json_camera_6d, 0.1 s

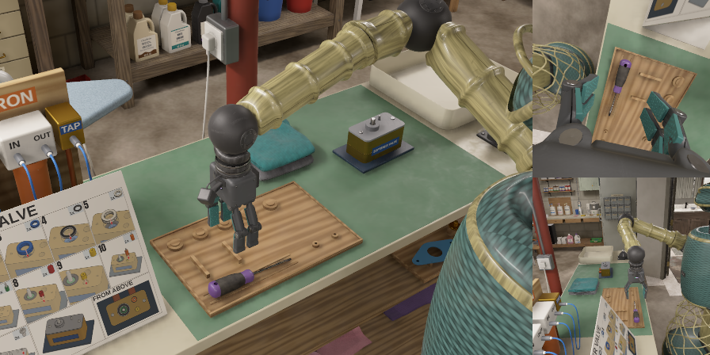R -65 101 1322, -3 80 60, -57 -51 64, 80. Base. Camera 1043, 3 -80 -60
{"arm": {"position": [-0.065, 0.101, 1.322], "rotation": [-0.819, 0.323, -0.474, -0.573, -0.507, 0.644], "gripper": 0.080}, "base": [0.000, 0.000, 0.000]}

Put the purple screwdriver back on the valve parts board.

{"done": true}
